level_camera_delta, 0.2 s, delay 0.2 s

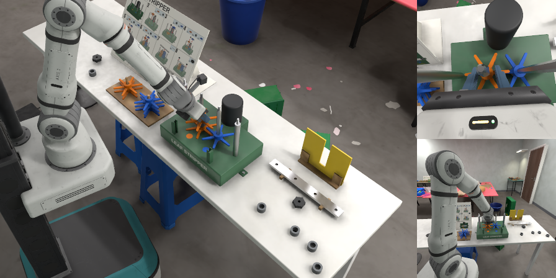R -12 1132 1097, 39 84 37, 69 0 -73, 37. Base. Camera 1252, 1 75 66, 100 -1 0

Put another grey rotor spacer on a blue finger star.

R485480477500507500500 B500500500
